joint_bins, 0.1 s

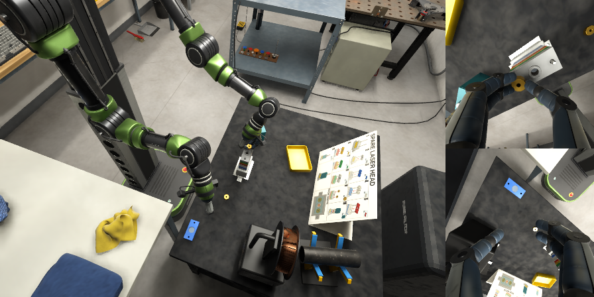R joints 7 3 104 -25 -76 -140, 523 -325 253, -1 1 -100, -67 74 1, 53, tips 0 -36 145, 12 34 146, -12 35 147. L joints -15 36 41 34 -94 62, 601 24 164, 3 3 -100, -64 -77 -4, 13, tips 0 16 144, 12 -14 145, -12 -15 145. Torso joints 844. Base. Camera 660 -606 1054, -16 54 -83, 94 34 4

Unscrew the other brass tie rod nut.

128 128 128 128 128 128 107 128 128 128 128 128 128 128 128 128 127 117 147 127 151 169 0 128 128 128 128 128 128 128 128 128 128 128 128 128
